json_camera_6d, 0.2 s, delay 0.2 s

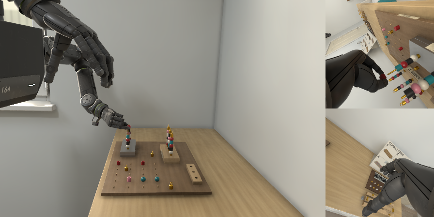R -138 -48 415, -4 98 20, 100 5 -8, 81, tips 13 -10 103, 18 89 104, 3 90 105, -11 90 102, -24 88 86. L -146 74 1046, 93 33 17, -9 -26 96, 4, tips 13 -28 104, 13 -52 106, 6 -37 58, -9 -35 51, -18 -33 47. Base. Camera 416, 3 -98 -20
{"right": {"position": [-0.138, -0.048, 0.415], "rotation": [0.089, -0.192, 0.977, 0.995, 0.053, -0.080], "gripper": 0.081, "thumb": [0.013, -0.010, 0.103], "index": [0.018, 0.089, 0.104], "middle": [0.003, 0.090, 0.105], "ring": [-0.011, 0.090, 0.102], "little": [-0.024, 0.088, 0.086]}, "left": {"position": [-0.146, 0.074, 1.046], "rotation": [-0.360, 0.909, 0.209, -0.088, -0.256, 0.963], "gripper": 0.004, "thumb": [0.013, -0.028, 0.104], "index": [0.013, -0.052, 0.106], "middle": [0.006, -0.037, 0.058], "ring": [-0.009, -0.035, 0.051], "little": [-0.018, -0.033, 0.047]}, "base": [0.000, 0.000, 0.000]}

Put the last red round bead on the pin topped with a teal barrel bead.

{"right": {"position": [-0.138, -0.048, 0.415], "rotation": [0.089, -0.192, 0.977, 0.995, 0.054, -0.080], "gripper": 0.081, "thumb": [0.013, -0.010, 0.103], "index": [0.018, 0.089, 0.104], "middle": [0.003, 0.090, 0.105], "ring": [-0.011, 0.090, 0.102], "little": [-0.024, 0.088, 0.086]}, "left": {"position": [-0.147, 0.092, 1.050], "rotation": [-0.360, 0.909, 0.210, -0.088, -0.257, 0.962], "gripper": 0.000, "thumb": [0.014, -0.032, 0.103], "index": [0.014, -0.047, 0.105], "middle": [0.005, -0.037, 0.058], "ring": [-0.009, -0.035, 0.051], "little": [-0.018, -0.033, 0.047]}, "base": [0.000, 0.000, 0.000]}
